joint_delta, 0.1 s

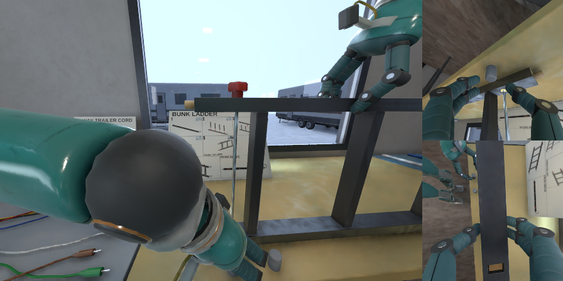R joints 94 81 -65 101 111 -84 38, 476 -252 300, 10 26 -96, 99 8 12, 36, tips 0 -26 145, 12 27 146, -12 27 146. L joints 74 36 -83 121 33 -71 -19, 395 -35 49, 44 -33 -84, 60 80 0, 44, tips 0 31 145, 12 -30 147, -12 -30 146. Torso joints 473. Base. Head 0 14. Camera 201 0 296, 97 0 -24, 0 -100 0

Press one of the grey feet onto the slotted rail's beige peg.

R502503502503500501501485t500533486i500472489m500473490 L488494487486479513502500t500500500i500500500m500500501 B500500500 E499501
